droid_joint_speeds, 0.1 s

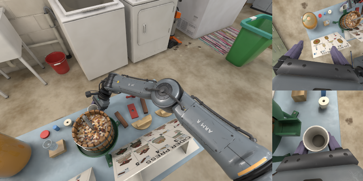R joints 84 3 -124 39 -27 51 -124, 641 19 40, -10 63 -77, 99 15 0, 59. L joints 168 6 134 79 77 73 2, 434 442 563, 18 -11 -98, -48 -88 1, 94. Torso joints 642. Base. Head -29 53. Camera 225 -35 707, 53 -29 -80, -48 -88 0

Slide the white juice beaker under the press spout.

[-0.07, -0.30, -0.39, -0.50, 0.19, 0.64, -0.19, 0.48, 0.00, 0.00, 0.00, 0.00, 0.00, 0.00, 0.00, 0.00, 0.000, 0.000, 0.000, 0.00, 0.00, 0.00]
